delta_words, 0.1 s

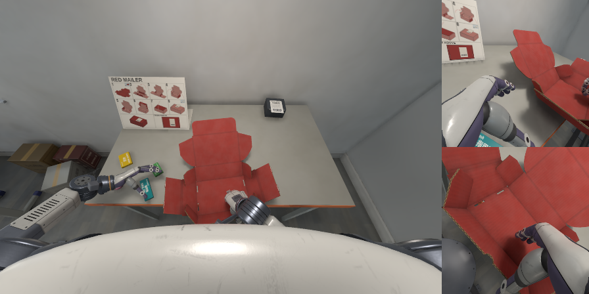R 52 647 121, 8 97 -22, -38 23 89, 96, tips 15 -12 123, 21 104 125, 4 106 125, -13 107 121, -28 104 103. L -300 621 231, 75 63 -20, -33 9 -94, 96, tips 15 13 123, 21 -105 124, 4 -106 125, -12 -107 122, -28 -105 102. Base. Head 0 56. Camera 1496, 0 83 56, 100 0 0

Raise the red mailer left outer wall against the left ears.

R right 1 down 24 near 4 tipaway 0t500500499i500502500m500500500r500500500l500502500 L right 1 down 7 away 28 tipnear 4 ccw 4 tipright 7t500500500i500500500m500500500r500500500l500499500 B500500500 E500500
